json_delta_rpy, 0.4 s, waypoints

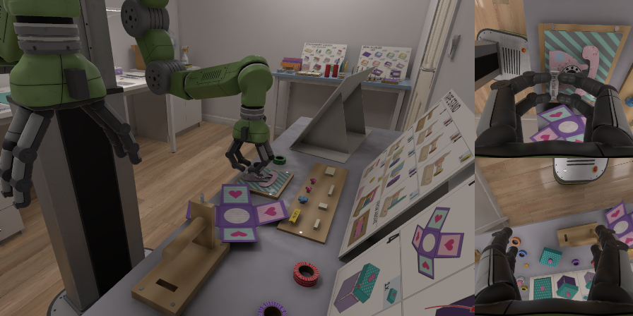R 397 -230 1007, 0 0 -100, 0 100 0, 126, tips 18 -74 147, 18 74 147, -18 74 147, -18 -74 147. L 382 205 831, 0 0 -100, 98 18 0, 8, tips 18 12 130, 18 -11 130, -18 -11 131, -18 12 130. Base. Camera 770 -382 1186, -54 74 -41, 80 60 3

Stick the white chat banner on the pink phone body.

{"right": {"position": {"x": -0.6, "y": -0.2, "z": 0.2}}, "left": {"position": {"x": -1.3, "y": 0.2, "z": -13.0}, "rotation": {"roll": 0.0, "pitch": 0.3, "yaw": 0.6}, "grip": 0.00, "thumb": {"thumb_x": 0.0, "thumb_y": -4.9, "thumb_z": -2.9}, "index": {"index_x": 0.0, "index_y": 9.0, "index_z": -5.0}, "middle": {"middle_x": 0.0, "middle_y": 10.0, "middle_z": -5.1}, "ring": {"ring_x": 0.0, "ring_y": -11.0, "ring_z": -6.1}}, "base": {"forward": 0.1, "left": -0.2, "turn_left": 0.0}}
